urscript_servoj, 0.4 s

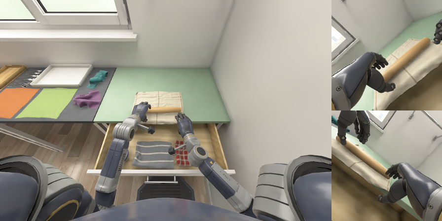R joints -55 -26 16 111 -56 -30 68, 426 -76 834, 58 12 -81, 79 16 59, 70, tips 15 4 125, 21 89 126, 4 89 125, -13 90 121, -28 91 108. L joints -23 -8 11 115 2 -44 0, 479 111 870, 42 -10 -90, -88 20 -43, 61, tips 15 -9 125, 21 -85 125, 4 -85 126, -13 -86 121, -27 -88 109. Torso joints 575. Base. Head 0 54. Camera 104 0 1427, 58 0 -81, 0 -100 0
servoj([-0.9566, -0.4540, 0.2809, 1.9406, -0.9802, -0.5289, 1.1934]) # right
rq_move(70) # right
set_thumb([0.015, 0.004, 0.125]) # right
set_index([0.021, 0.089, 0.126]) # right
set_middle([0.004, 0.089, 0.125]) # right
set_ring([-0.013, 0.090, 0.121]) # right
set_little([-0.028, 0.091, 0.108]) # right
servoj([-0.4046, -0.1463, 0.1942, 2.0097, 0.0389, -0.7724, -0.0041]) # left
rq_move(93) # left
set_thumb([0.015, -0.009, 0.125]) # left
set_index([0.021, -0.085, 0.125]) # left
set_middle([0.004, -0.085, 0.126]) # left
set_ring([-0.013, -0.086, 0.121]) # left
set_little([-0.027, -0.088, 0.109]) # left
set_torso([0.575])
set_base([0.000, 0.000, 0.0000])
set_head([-0.0002, 0.9484])

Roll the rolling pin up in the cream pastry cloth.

servoj([-0.9390, -0.4150, 0.2537, 1.8806, -1.0789, -0.4842, 1.2670]) # right
rq_move(85) # right
set_thumb([0.015, 0.009, 0.124]) # right
set_index([0.021, 0.087, 0.126]) # right
set_middle([0.004, 0.087, 0.125]) # right
set_ring([-0.013, 0.088, 0.121]) # right
set_little([-0.028, 0.090, 0.108]) # right
servoj([-0.4393, -0.3173, 0.2924, 1.9981, 0.3083, -0.5050, -0.2280]) # left
set_index([0.021, -0.084, 0.125]) # left
set_middle([0.004, -0.084, 0.126]) # left
set_little([-0.027, -0.087, 0.109]) # left
